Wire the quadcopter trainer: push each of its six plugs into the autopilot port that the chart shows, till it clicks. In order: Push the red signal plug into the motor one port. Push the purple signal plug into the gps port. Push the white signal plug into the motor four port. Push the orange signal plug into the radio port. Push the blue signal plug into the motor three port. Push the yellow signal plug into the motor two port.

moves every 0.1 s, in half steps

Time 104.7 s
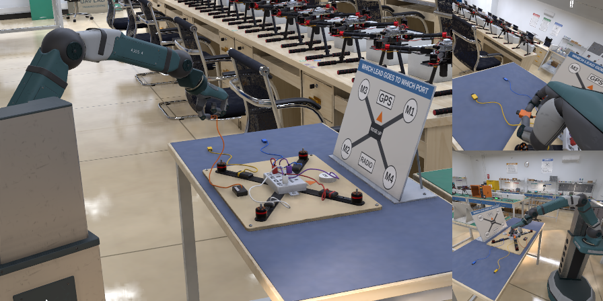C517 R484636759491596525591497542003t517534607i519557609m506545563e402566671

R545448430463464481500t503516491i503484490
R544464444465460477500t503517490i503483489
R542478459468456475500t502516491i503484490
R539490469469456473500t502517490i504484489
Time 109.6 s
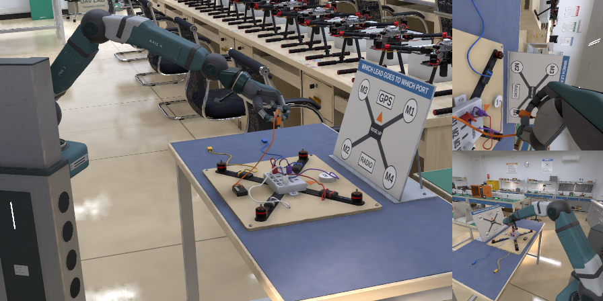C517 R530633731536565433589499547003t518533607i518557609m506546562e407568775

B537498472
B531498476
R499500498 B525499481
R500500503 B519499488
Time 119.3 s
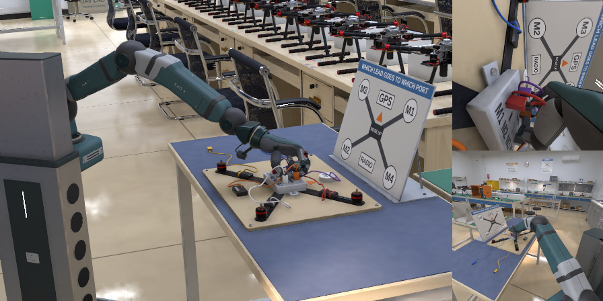C517 R538666707526566429596487523003t517534606i519558609m506545562e428591772

Rt502511494i502487492
R500498500t502513493i502485491
Rt502515492i502484490m500499501
Rt502517491i502483489
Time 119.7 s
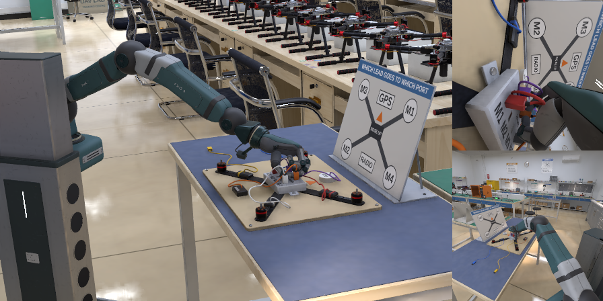C517 R538666707526566429596487523003t517534606i518558609m506545562e428591772

Rt502518489i504481487
hold
Rt502516491i503484489m500500501
Rt501507496i501493494m500499506
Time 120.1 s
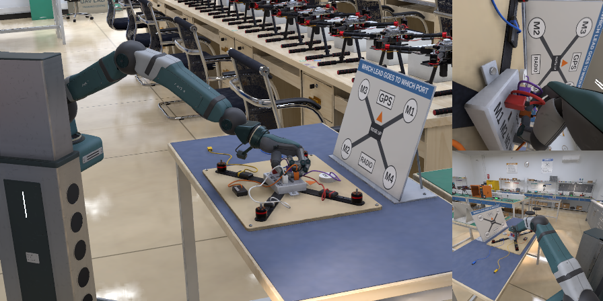C517 R538666706526566429596487523002t517534606i519558609m506545563e428591772

Rt500499499i499502498m500499509
Rt500497500i499505499m500501508
Rt500497501i499505499m500500507
Rt500497501i499504500m500499503
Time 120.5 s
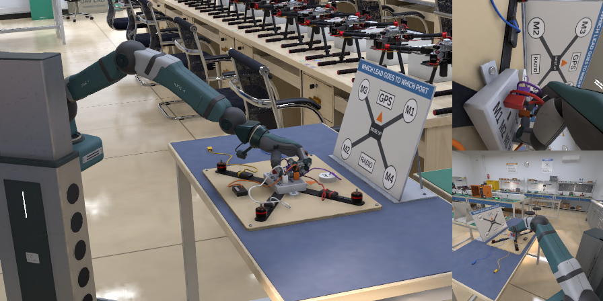C517 R538665706526566429596487523007t517531606i518563608m506544573e428591772

Rt500499500i500501500m500500502
Rm500500501
R500492500t500501500i500499500
R500478500t500498500i500502500
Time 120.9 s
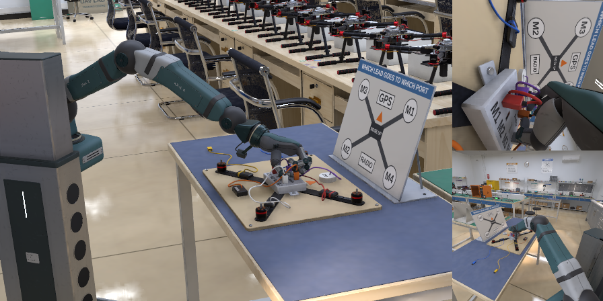C517 R538664706526566429596487523008t517531606i518563608m506543574e428591772

R500462500t500497500i500503500
R498454501
R498444501503500500500t500498500
R500436503507502502500
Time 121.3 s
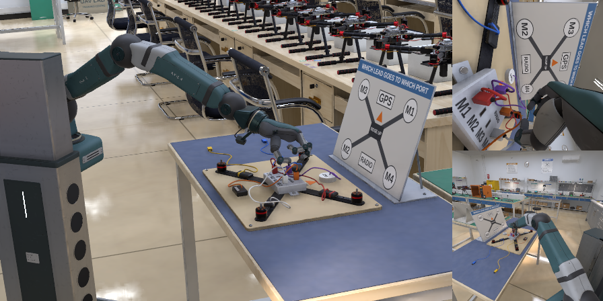C517 R538653707525567430597487522012t517528606i518566608m506544574e426587773

R500446503521510506500
R499470508540518510500
R499486511550526510500
R498494513552532506500
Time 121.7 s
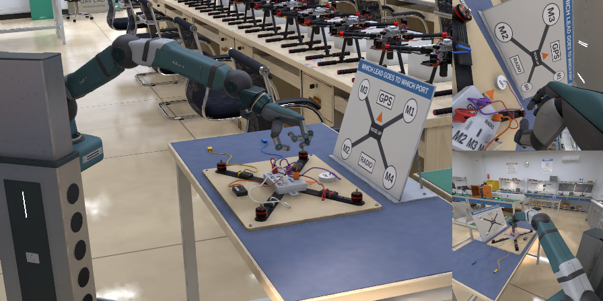C517 R537648709512586450599489504012t517527606i518566608m506544574e426587773

R498496510549536502500
R498498510547538499500
R499498511543540495500
R498498510542542491500
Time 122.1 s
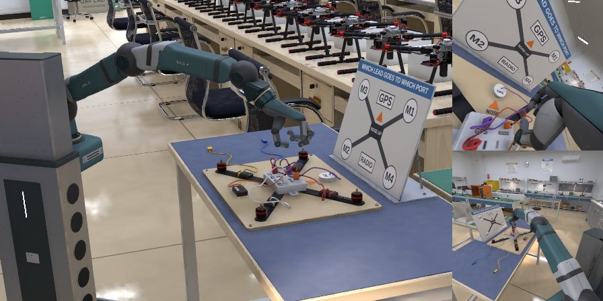C517 R537648713504598480595490471012t517527606i518566608m506544574e428592771

R498498510539544487500
R498500510538544486500
R498498510537546482500
R496500511534546479500
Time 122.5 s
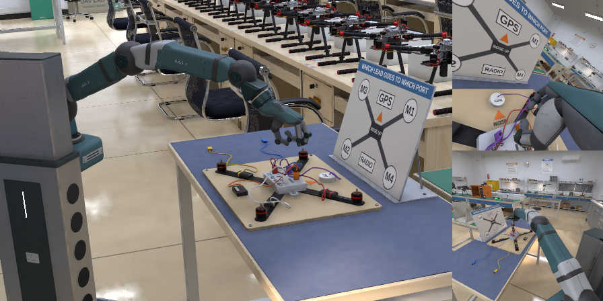C517 R536648716514599506578493438012t517527606i518566608m506544574e428592771

R496500511532544476500
R496500511531542471500
R496500511530542467500
R495500512527540464500
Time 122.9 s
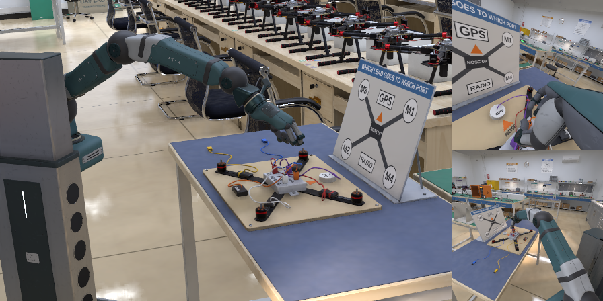C517 R537648719540590519553494415013t517527606i518566608m506544574e423584773

R496502514524536461500
R496502514525532458500
R498502513522526461500
R498502510515518466500
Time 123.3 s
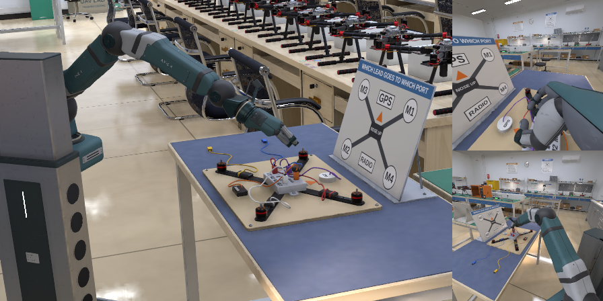C517 R537647722568570521532497405013t517527606i518566608m506544574e419578776

R500500506510510478500
R500500503503504492500
hold
R500500500500500500500
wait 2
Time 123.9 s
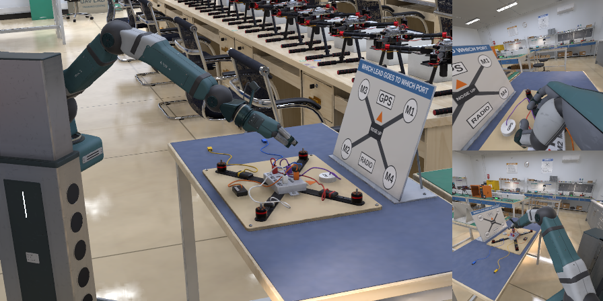C517 R537647722573565520529497404013t517527606i518566608m506544574e419577776

B498500504
B492500515
B485500528
R500500500 B478499541
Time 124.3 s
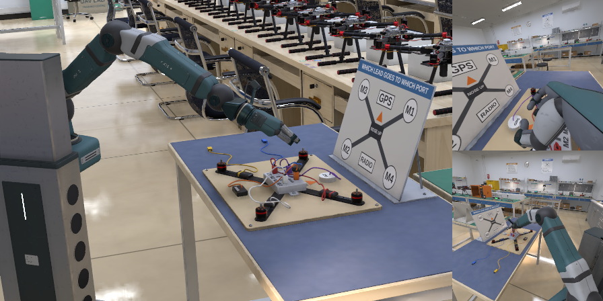C517 R539647729572565524534497406013t517527606i518566608m506544574e418577776

B472499552
R500500503 B467498561
B463498568
B461497573
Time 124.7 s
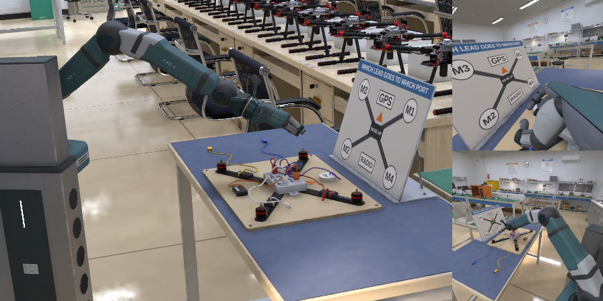C517 R544647751566565538552497414013t517527606i518566608m506544574e416577774

R501500502 B459497575
B460497574
B462497570
B464498566
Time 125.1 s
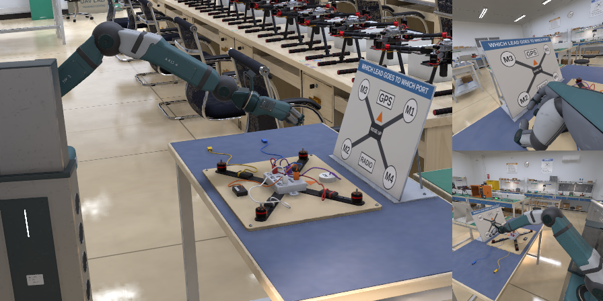C517 R544647775557565550568498426013t517527606i518566608m506544574e414577772

R500500500 B468498557
B474498549
B480499538
R500500500 B487499524
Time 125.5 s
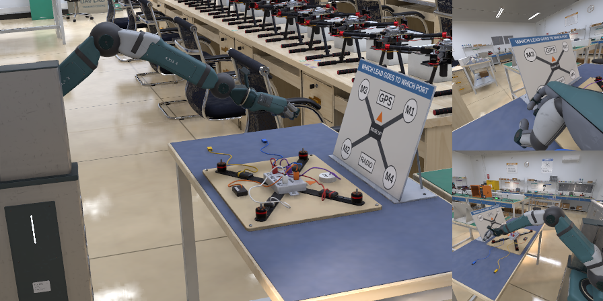C517 R540647792549565558578497437013t517527606i518566608m506544574e412577769

R500500497 B493499511
R502500499 B496500505
R500500500 B492499507
B484499513
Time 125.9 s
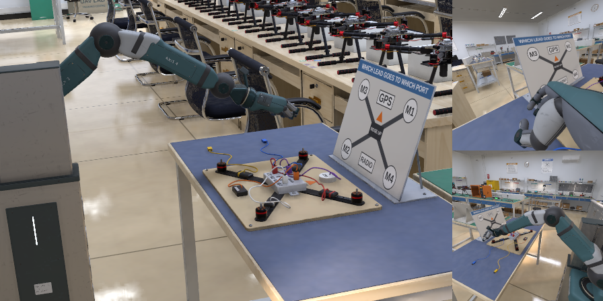C517 R540647794547565559580497439013t517527606i518566608m506544574e412577768

B475499518
B468499521
R500500500 B461499526
R498500501 B455499531
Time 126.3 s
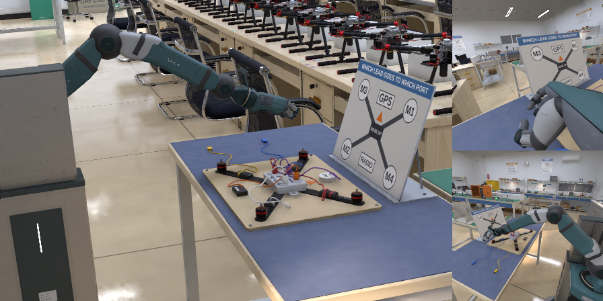C517 R539647794542565563584497446013t517527606i518566608m506544574e414577759

B450498537
B444498542
R501500502 B440497544
B436497547
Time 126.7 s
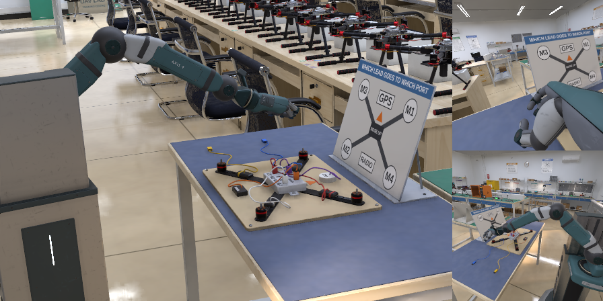C517 R538647795534565568591497458013t517527606i518566608m506544574e418577744

B432497549
B430497551
B429496554
R498500501 B428496554
